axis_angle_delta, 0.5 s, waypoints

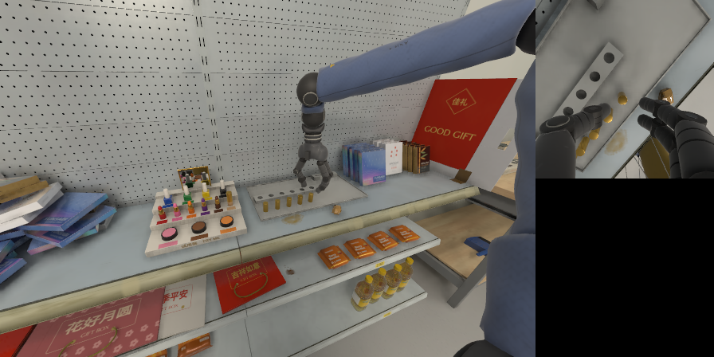R 676 -394 91, -5 -8 -100, -81 -59 9, 44, tips 0 -34 177, 15 33 178, -15 33 178. Base. Head -18 28. Camera 142 -34 451, 84 -27 -47, -31 -95 0

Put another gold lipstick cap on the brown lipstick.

position: 0.1 0.2 -1.8; rotation: 0.47 -0.81 -0.34 1.5; gripper: 2.7; thumb: 0.0 1.2 0.0; index: 0.0 -1.2 0.0; middle: 0.0 -1.1 0.0
base: 0.0 0.0 0.0
